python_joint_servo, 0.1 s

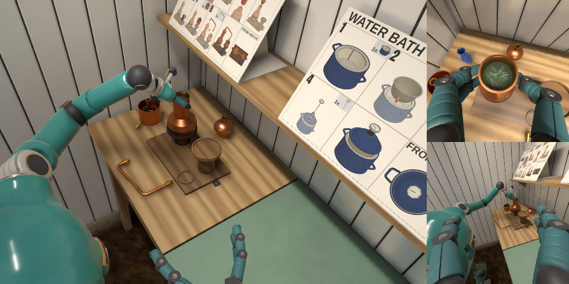R joints 49 60 51 129 -46 77 -87, 311 -222 415, 21 98 -6, 97 -22 -10, 126, tips 0 -75 146, 12 74 147, -12 74 147. L joints 67 69 -5 111 50 -100 134, 608 376 210, 65 16 -74, 22 -97 -1, 52, tips 0 35 145, 12 -33 147, -12 -33 147. Torso joints 376. Base. Camera 149 -467 966, 42 57 -71, 83 -55 5
right.servo_j([0.854, 1.052, 0.887, 2.250, -0.808, 1.346, -1.525])
right.gripper.move(0.126)
right.move_thumb(0.000, -0.075, 0.146)
right.move_index(0.012, 0.074, 0.147)
right.move_middle(-0.012, 0.074, 0.147)
left.servo_j([1.174, 1.199, -0.083, 1.936, 0.872, -1.751, 2.346])
left.gripper.move(0.052)
left.move_thumb(0.000, 0.035, 0.145)
left.move_index(0.012, -0.033, 0.147)
left.move_middle(-0.012, -0.033, 0.147)
torso.move(0.376)
base.move(0.000, 0.000, 0.000)

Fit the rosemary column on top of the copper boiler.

left.gripper.move(0.060)
left.move_thumb(0.000, 0.040, 0.145)
left.move_index(0.012, -0.038, 0.147)
left.move_middle(-0.012, -0.038, 0.147)
